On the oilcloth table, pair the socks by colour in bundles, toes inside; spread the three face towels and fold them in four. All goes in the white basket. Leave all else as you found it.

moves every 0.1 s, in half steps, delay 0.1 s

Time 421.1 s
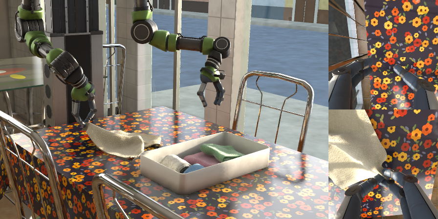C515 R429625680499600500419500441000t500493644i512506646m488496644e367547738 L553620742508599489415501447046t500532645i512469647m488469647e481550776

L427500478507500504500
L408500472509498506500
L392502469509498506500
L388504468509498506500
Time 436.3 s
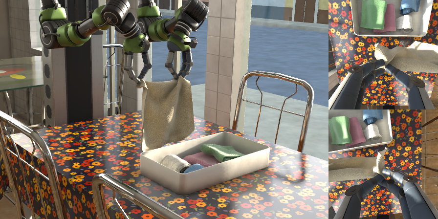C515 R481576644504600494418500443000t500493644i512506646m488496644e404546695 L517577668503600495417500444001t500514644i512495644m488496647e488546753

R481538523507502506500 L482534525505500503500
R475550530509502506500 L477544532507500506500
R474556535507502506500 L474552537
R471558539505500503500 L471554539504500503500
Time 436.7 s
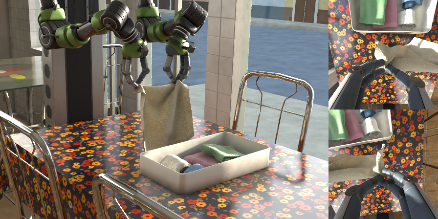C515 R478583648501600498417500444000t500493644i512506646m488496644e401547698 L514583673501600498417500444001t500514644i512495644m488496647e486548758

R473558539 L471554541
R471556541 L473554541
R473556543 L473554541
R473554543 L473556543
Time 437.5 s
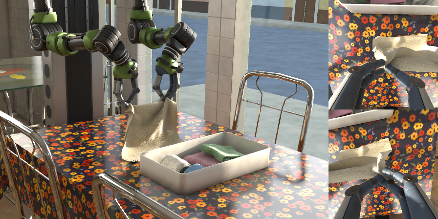C515 R469602662500600500417500444000t500493644i512506646m488496644e390550709 L505602686500600500417500444001t500514644i512495644m488496647e478550772

R470554545 L473554543
R470554547 L472554545
R470554547 L472552545
R472552545 L472552545
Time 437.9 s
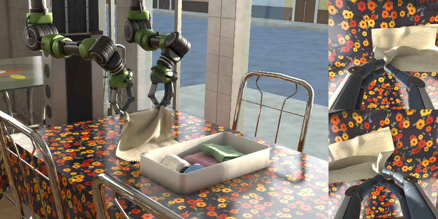C515 R464611669500600500417500444000t500493644i512506646m488496644e384551715 L500612693500600500417500444001t500514644i512495644m488496647e473551779

R472552545 L472552545
R472552545 L472552547
R470552547 L472552547
R469550549 L471550549
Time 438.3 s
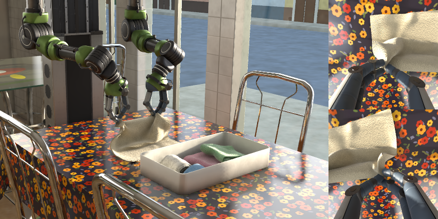C515 R460621677500600500417500444000t500493644i512506646m488496644e378550719 L496621701500600500417500444001t500514644i512495644m488496647e470550786

R469548549500500500500 L469550551
R469546551 L469548551
R467546552 L469546551
R467544552 L469544551
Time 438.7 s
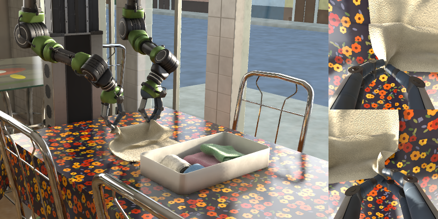C515 R455630685500600500417500444000t500493644i512506646m488496644e372550723 L490630710500600500417500444001t500514644i512495644m488496647e466549793

R467542552 L467542552
R466540554 L464540556
R467532552 L467532552
R467526548 L469526551
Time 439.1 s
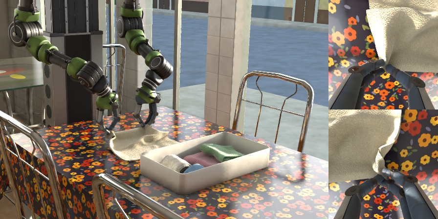C515 R449637694500600500417500444000t500493644i512506646m488496644e366549726 L485638719500600499417500444001t500514644i512495644m488496647e463548799

R473518541 L475518542
R479512532 L479512530
R488506518 L488506518
hold
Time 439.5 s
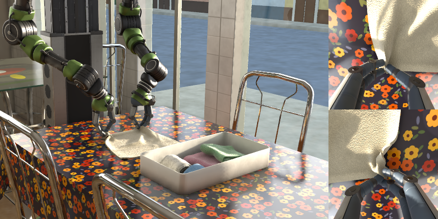C515 R444641702500600500417500444000t500493644i512506646m488496644e361547727 L480642726500600499417500444001t500514644i512495644m488496647e461546805

hold
hold
hold
hold
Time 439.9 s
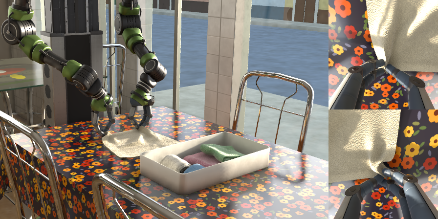C515 R444642703500600500417500444000t500493644i512506646m488496644e360547727 L479642727500600499417500444001t500514644i512495644m488496647e461545806

R498490502 L498490502502500500500
R497482504 L497482504
R497476504 L497474504
R500476502 L497474504
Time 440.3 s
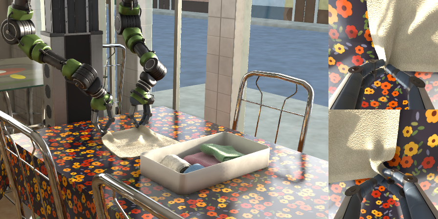C515 R443640703500600500417500444000t500493644i512506646m488496644e359547727 L479640727500600500417500444001t500514644i512495644m488496647e461545806

R500482502 L498482502
L500490500
hold
hold
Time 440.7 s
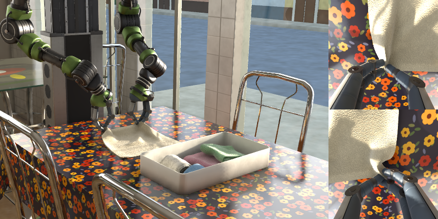C515 R443637703500600500417500444000t500493644i512506646m488496644e358546728 L479637728500600500417500444001t500514644i512495644m488496647e460545808

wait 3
L500500500
hold
hold
R496500499t500519489i500484491m500490493 L504500503t500479489i500512494m500516491
R495500497t500501497i500501497m500509500 L505500503t500495496i500496499m500498497
R491498494t500480501i500521500m500525502 L507498506t500514501i500477502m500480500
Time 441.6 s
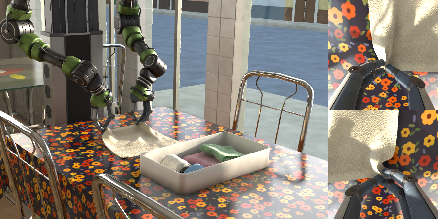C515 R443637703500600500417500444000t500493643i512506646m488497644e358546728 L479637728500600500417500443001t500514644i512495644m488495647e460545808

R491496494t500472503i500523501m500529503 L507496506t500522501i500472502m500475500
R491496494t500470503i500527501m500528502 L509496506i500475502m500475501
R491496496t500485501i500515500m500520501 L509496506t500512501i500487500
R491496496t500496500i500507500m500511500 L509496506i500495500
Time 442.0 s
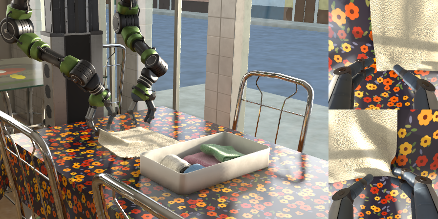C515 R442637702500600500417500444046t500466646i512531647m488526647e357546729 L481637728500600500417500444046t500533645i512469647m488471647e459545807

R491496496i500501500 L507494508
R493496494 L507494508
R493494494 L507496508
R491494494 L509496506
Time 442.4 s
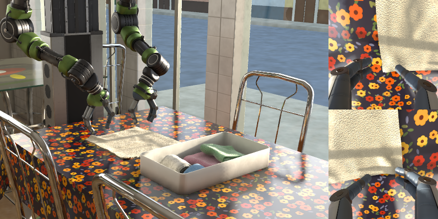C515 R440636701500600500417500444053t500465646i512535647m488534647e357546730 L482636730500600500417500444052t500535646i512466646m488466646e457544807

R491494494 L507496506
R493496496 L505496505
R496496497 L504496503
R498496500 L502496500
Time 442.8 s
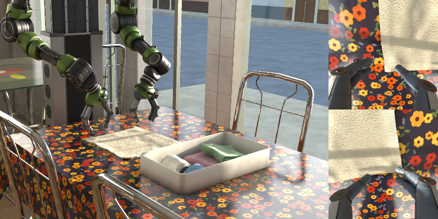C515 R439635700500600500417500444053t500465646i512535647m488534647e357545732 L483635730500600500417500444052t500535646i512466646m488466646e456544807

L502494500
hold
R500498500
hold
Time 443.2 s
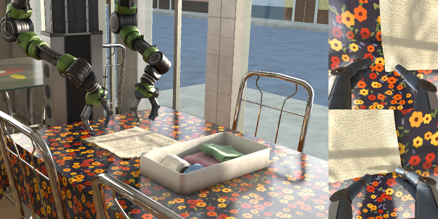C515 R439635700500600500417500444053t500465646i512535647m488534647e356545732 L484635730500600500417500444052t500535646i512466646m488466646e456544807

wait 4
R499488496500494500500 L502488498500506500500
R500478490500488500500 L505478495500512500500
R504470482500480500500 L511470488500520500500
R509470475502472500500 L514472482500528500500
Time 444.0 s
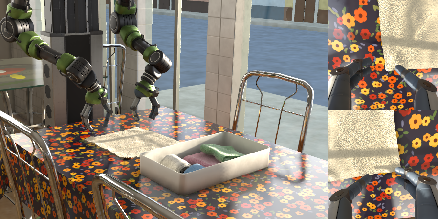C515 R439633699500600500419500441053t500465646i512535647m488534647e357545732 L484633730500600500416500446052t500535646i512466646m488466646e456544806

R514474472502468500500 L517474477500532500500
R519478469500466500500 L518480475500534500500
R518484471500466502500 L518484473500534500500
R518488471500466502500 L518488473500536500500
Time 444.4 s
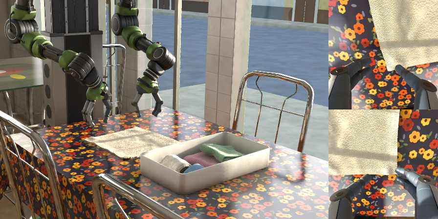C515 R441628695500600500431500428053t500465646i512535647m488534647e362547731 L487628727500600500408500462052t500535646i512466646m488466646e458546802

R516492473500468500500 L518492473502534500500
R513494476500470500500 L518494475502530500500
R512496480500476500500 L515496479500522500500
R512498484500482500500 L512496484500516500500
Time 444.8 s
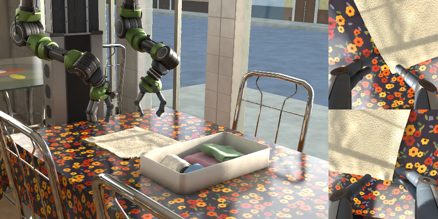C515 R444627690500600500446500416053t500465646i512534647m488534647e369549727 L490627722500600500402500482052t500535646i512466646m488466646e463548796

R506500491500490500500 L506498491500510500500
hold
hold
hold
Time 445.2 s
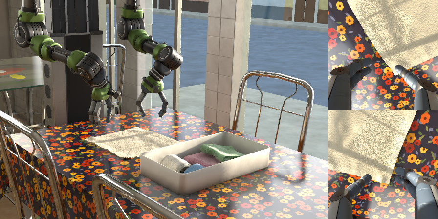C515 R445626688500600500453500411053t500465646i512535647m488534647e372550724 L492626719500600500401500489052t500535646i512466646m488466646e465549792

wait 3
L498500502
hold
hold
R500498500500494500500 L498498500500506500500
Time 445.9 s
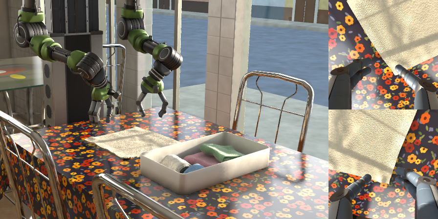C515 R445627688500600500453500412053t500465646i512535647m488534647e372550724 L492627720500600500401500489052t500535646i512466646m488466646e465549792

R503498496500486500500 L501498496500510500500
R506500491500476500500 L502500492500518500500
R509502486500470500500 L504502491500524500500
R510502484500466500500 L504502489500528500500
